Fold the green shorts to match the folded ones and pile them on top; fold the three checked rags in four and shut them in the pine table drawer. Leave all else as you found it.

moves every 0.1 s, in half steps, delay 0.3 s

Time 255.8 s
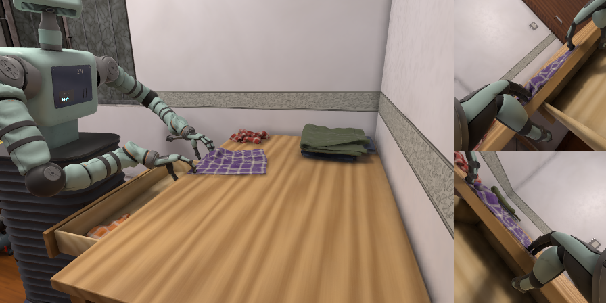C518 R460597483559580494580440492059t512504604i518575606m503575605e378571423 L472596539539585463432553550069t513502605i518419605m503421606e397546621

L515498501
L512498499
L508502502
L504508502
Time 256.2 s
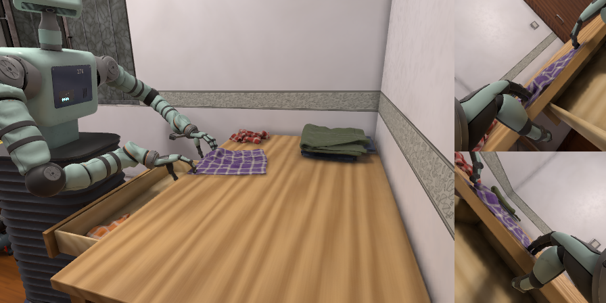C518 R460597483559580494580440492058t512504604i518575605m503575605e378571423 L475595540539585463432553550070t513502605i518420605m504419606e399544622

L500510500
L498508499
hold
hold
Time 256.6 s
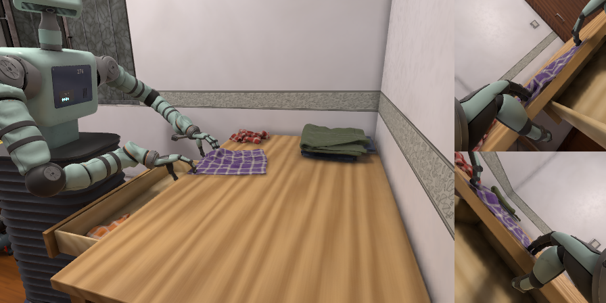C518 R460597483559580494580440492058t512504604i518575605m503575605e378571423 L477596540539585463432553550070t513502605i518420605m504419606e400545621

hold
R494502499502502501500 L496500498498498499500t500499500i500503501
R488504501500502500500 L492500498497498496500t500492501i500507501m500503500
R480504504499502497500 L488500501496498494500t500498500i500503500m500504500
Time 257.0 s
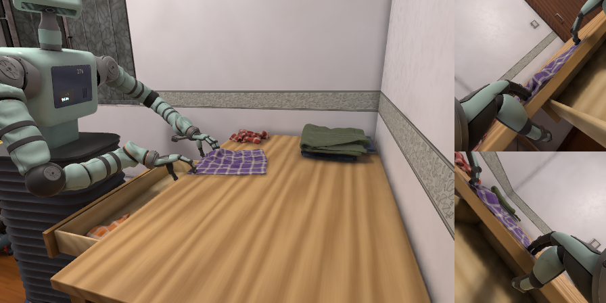C518 R460597483559580494580440492058t512504604i518575605m503575605e378571423 L477597541539584463432553550071t513502605i518419605m504418605e399546620

R475502505500502496500 L486500502495496493500t500492501i500507501m500503500
R474502507 L483500503495496493500t500502499i500502500
R476502508499502497500i499495500 L484500505495496493500t500499499i500504500m500505500
R477502506499504497500 L487500504495496493500t500500499i500503500m500502500
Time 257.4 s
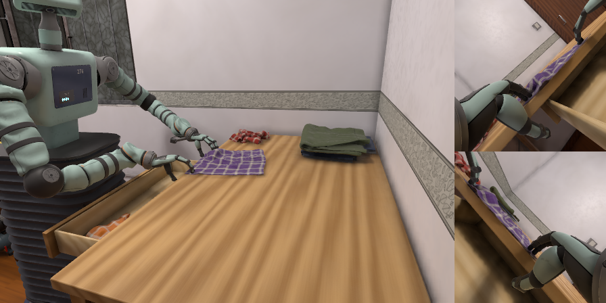C518 R458597484561579493578438490059t512504604i518575605m503575605e377572424 L476597541543582462433557547065t513498605i518421605m504419605e395550619

R479502505501502498500 L487500503496498494500t500488500i500510500m500505500
R485502504501502498500 L490500502498498495500t500499500i500502500
R488502501i500496500e499502502 L493500501t500491500i500506500
R494502499500500500500i501499500 L496498500499498497500t500505500i500498500
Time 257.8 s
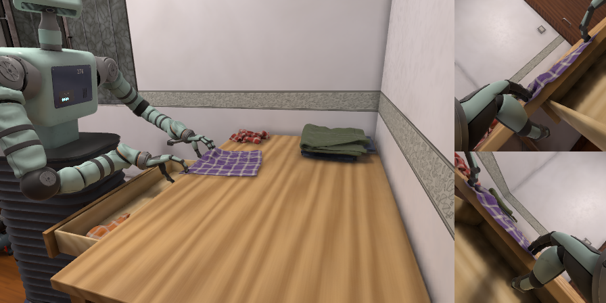C518 R453597486563577491576436489058t512504604i517574605m503574605e373574425 L473597542548578459435562543061t513496604i518423605m504422605e386557617

Ri501503500m500497500 L498498499m499504500
Ri501504500
hold
Ri500502500 Lm500504500
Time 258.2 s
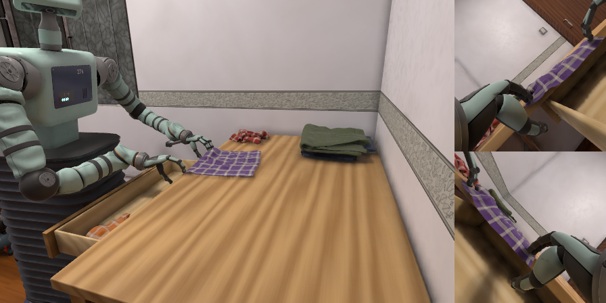C518 R451597486564576491575435489056t512504604i517570605m503575605e372575425 L472597542550576459436565542054t513492605i518427605m504423605e382560616

hold
Lm500505500
Rt500502500i500498500m500496500 Li500501500m500504500
R500498500500500500500t500506500i500496500m500497500 L501496498t500499500m500501500
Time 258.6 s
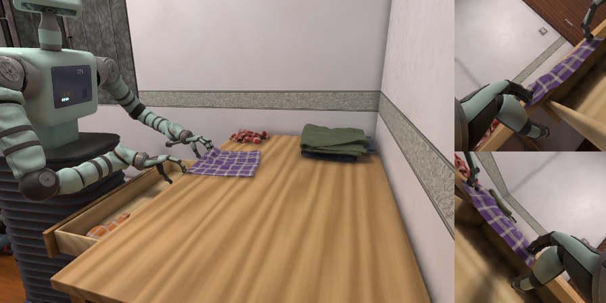C518 R451597486564576491575435489058t512504604i518574605m503575605e372575425 L472597542551576459436565542058t513496605i518426605m503424605e382560616

R500496500499500497500t500501500i500499500m500499500 L501496498498500499500t500490500i500507500m500504500
R501496498t500502500i500499500m500499500 L501494498t500498500i500503500
R501494498499500497500t501512500i500492500m500495500 L499492497499500497500t500497500i500505500m500505500
R501492498500500496500t500504500i500496500m500496500 L500492496t500498500m500505500
R500492500t500504500i500495500m500495500 L500492496499500497500i500504500m500505500
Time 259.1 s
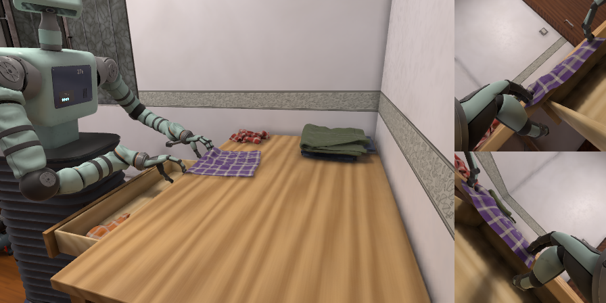C518 R452597486565575491575434489053t512507604i518572605m503573605e372575426 L472597542551575459437565541052t513492605i518429605m503425605e381561615

R500492500500500496500t500501500i500498500m500495500 L500492496i500504500m500505500
R501492498t500505500i500496500m500499500 L499492497498500499500t500497500i500505500m500505500
R501494498499500497500t500499500i500499500m500499500 L501492498497500496500t500497500i500504500m500505500
R501494498500500496500t500500499i500499500m500498500 L502492496t500496500m500504500
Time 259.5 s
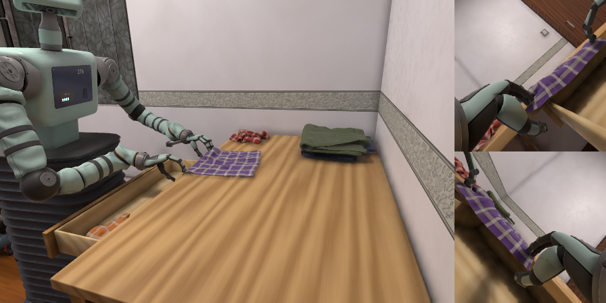C518 R452596486567574491573433489043t513512605i518567605m503569605e372575426 L473596541552574458438567541046t513490605i518432605m503430605e381561615

R500494500t501512498i500492499m500494499 Lt500496500
Rt500501500i500499500m500499500 Lt500492498i500506499m500503499
Rt500502500i500498500m500499500 L498496499t500499500i500501500m500501500
Rt499496501i500502501m500499501 Lt500499500
